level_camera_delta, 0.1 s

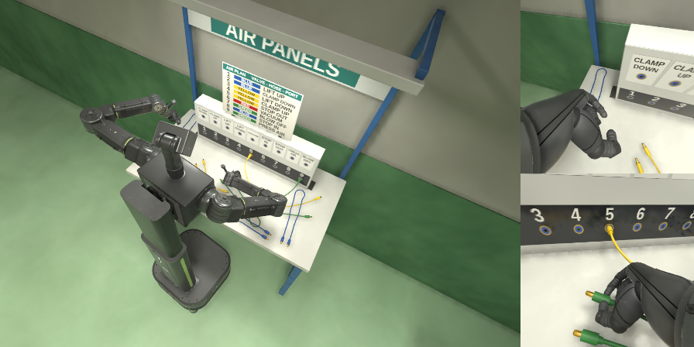R -39 1369 947, -45 81 37, 81 19 55, 4, tips 15 25 91, 15 47 93, 6 37 54, -8 33 49, -18 34 44. L -335 1161 1146, 56 78 -28, 14 -42 -90, 14, tips 14 -21 90, 14 -58 92, 5 -37 62, -8 -34 55, -18 -33 50. Base. Camera 2212, 8 81 58, 99 -10 0

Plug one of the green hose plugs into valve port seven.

R500498500500500500496t500509494i503486490m500501499r500501499l500500499 L500500500500500500501t500501500i500500500m500500499r500500500l501500500 B500500500
